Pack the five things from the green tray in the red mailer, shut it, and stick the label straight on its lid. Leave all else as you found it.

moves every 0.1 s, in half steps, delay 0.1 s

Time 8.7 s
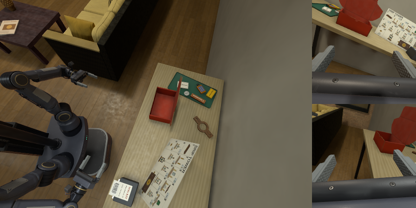C566 R425711264537507592588467467110e338665216 L393720394593507465470464412110e318664359

hold
R500498500 L500496500
R500490500e500492500 L500490500e500492500
R498482500e500482500 L498482500e502482500
R498474500e500472500 L498474500e502472502
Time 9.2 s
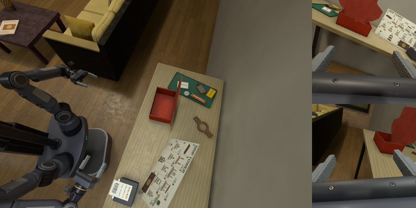C566 R426709264537507593589467467110e337664216 L393718394593507465470464412110e318663359

R498466500e502464500 L498466500e502464502
R500456500e500458500 L500456500e498458500
R500450500e498456500 L500450500e494458496
R498446500e494456501 L500446498e493458493
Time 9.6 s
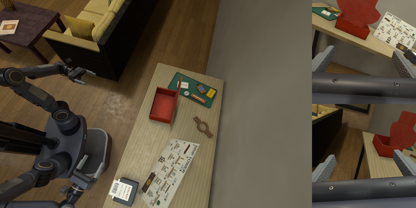C566 R426700264537507593589468467110e337655216 L393709394593507465470464412110e317655359

R498450500e496456502 L498450500e494458496
R500456498e500458500 L498456500e500458500
R500456498e500458500 L500456500e502458500
R500456500e500458500 L500456500e500458500
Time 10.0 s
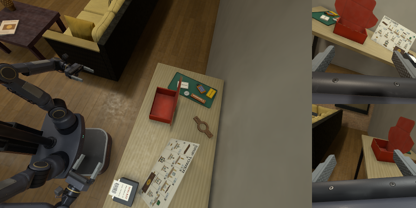C566 R426691264537507592589468467110e337649216 L393700394593507465470463412110e317648358

R500458500e500458500 L500458500e500458502
R498458500e500458500 L498458500e500458500
R498458500e500458500 L498458500e502456500
R498458500e500458500 L498458500e500458500
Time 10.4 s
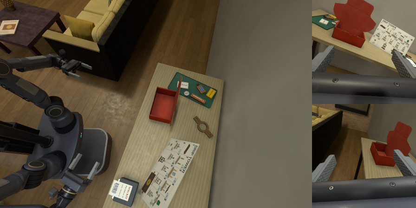C566 R425681264537507592589468467110e337637216 L393690394593507465470463412110e317637358

R500458500e502458500 L500458498e500458502
R500458500e502458500 L500458498e502456502
R500456500e500456500 L500456500e500456500
R498458500e500458500 L500458500e502458502
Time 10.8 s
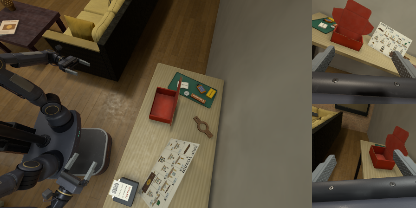C566 R426674264537507592589468467110e337631216 L393682394593507465470464412110e317630358

R498456500e500458500 L498456500e500458500
R500458500e500458500 L498458500e502458500
R500456500e500458500 L500458500e500458500
R500458500e500458500 L500458500e500458500
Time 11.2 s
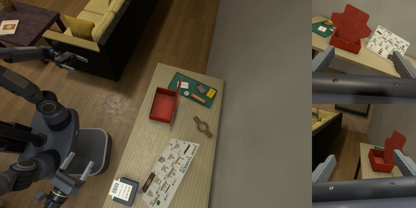C566 R426663264537507592589468467110e337619216 L393672394593507465470464412110e317619358

R498456500e500458500 L498456500e498458500
R498458498e500458500 L498458500e500458500
R498456498e500458500 L500456500e500458500
R500460500e502458498 L500460500e502458502
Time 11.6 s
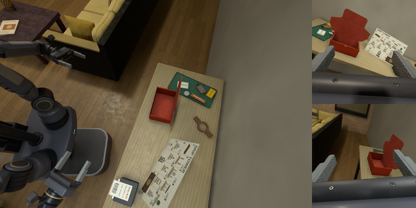C566 R425655264537507592589468467110e337613216 L393664394593507465470464412110e317612358

R500460500e502458500 L498458500e502458500
R500458500e502458500 L498458500e502456500
R498458498e500458500 L500458500e500458500
R498460502e500458498 L500460498e502458502
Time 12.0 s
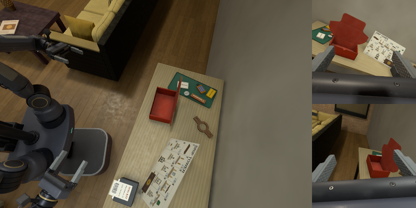C566 R426647264537507592589468467110e337604216 L393656394593507465470464412110e317603358

R498466500e504458498 L498466500e505458506
R500474500e506464499 L498474500e509462509
R500484498e504478498 L500484500e506478504
Le500492500
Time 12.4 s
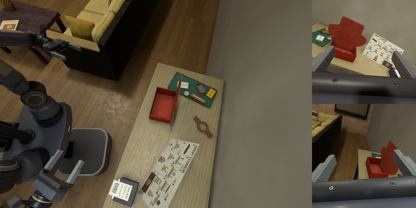C566 R426640264537507592588467467110e338594216 L393649394593507465470463412110e318593360

hold
hold
B501501500
B504505499
B508511497
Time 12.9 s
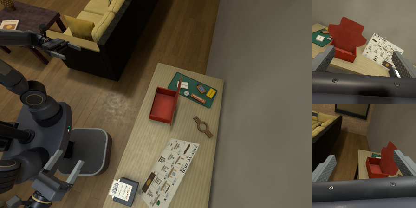C566 R426640264537507592589468467110e338594216 L393649394593507465470463412110e318593360

B513518495
B518524494
B522530493
B526534492
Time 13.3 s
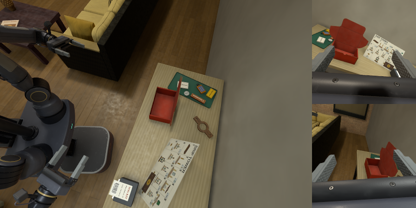C566 R430640269539507592588467466110e342594223 L399649400593507464469464412110e324593367

B529539491
B532543490
B536547489
B539551488
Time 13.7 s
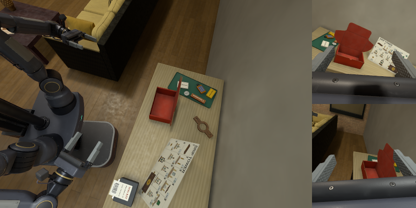C566 R442640282541507591587468463110e352594238 L414649414592507462467464413110e338593382

B540554487
B542557486
B545559485
B544558486
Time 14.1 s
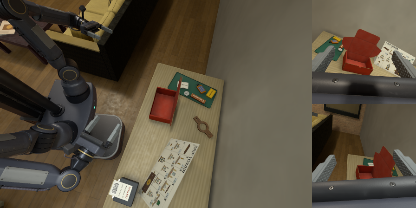C566 R461640303545507589585467460110e371594265 L439649436590507458463463415110e365593410

B546560486
B545559486
B543557486
B542556486
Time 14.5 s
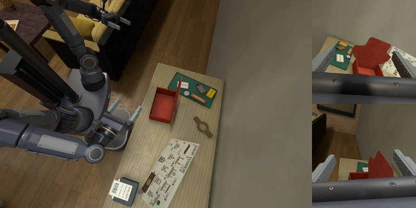C566 R478640320548507587584468457110e385594282 L462649453589507454460463416110e383593427

B541554487
B539551488
B536548488
B534545489
